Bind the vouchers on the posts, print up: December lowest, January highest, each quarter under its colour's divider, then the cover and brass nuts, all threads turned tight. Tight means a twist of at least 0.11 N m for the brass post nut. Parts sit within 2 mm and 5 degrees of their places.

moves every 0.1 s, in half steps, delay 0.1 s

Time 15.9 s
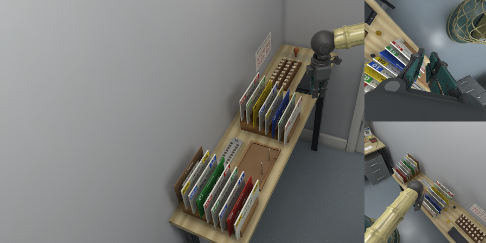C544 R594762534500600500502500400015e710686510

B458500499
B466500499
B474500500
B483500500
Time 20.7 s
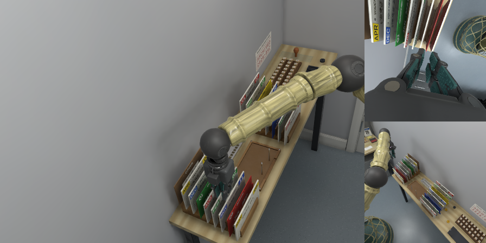C544 R488758432500600499586499449015e597699483

R442522610e480544516
R448530600501502502500e477544513
R456538586e478544511
R470538554
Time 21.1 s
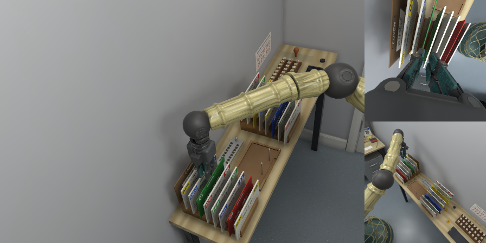C544 R476763456500600499586499449015e592709487

R486534525
R495516506
R500504500
R499500498
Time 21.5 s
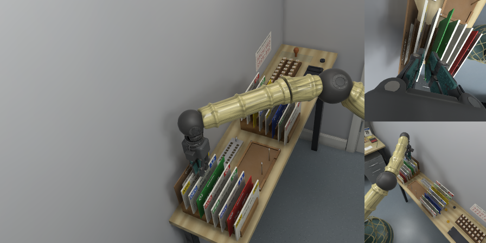C544 R472770464500600499586500449015e589714488

hold
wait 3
R499500498
hold
hold
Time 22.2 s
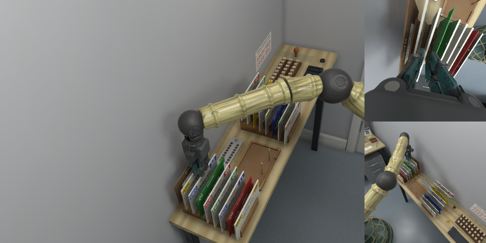C544 R471770463500600500586500449015e589714488

hold
R502510501
R503524503
R503536503
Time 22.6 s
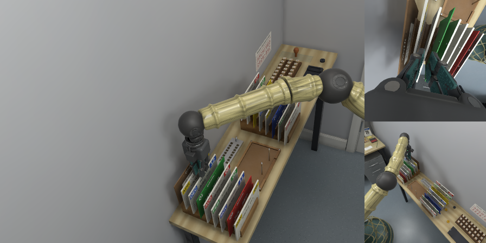C544 R472771464499600500586500448015e590714488

R501540502
R500532500
R499520498
R500508500
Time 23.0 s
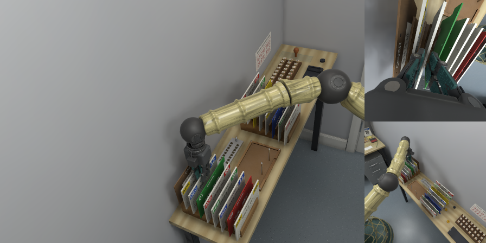C544 R472779464500600500586500449015e589716490

R500502500500500500485
hold
hold
hold
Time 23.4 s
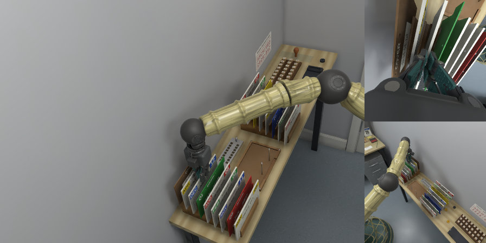C544 R472780464500600500586500448004e589717490

R499496498
R501476498e502496499
R502448499e503486495
R504410505498502501500e509472487
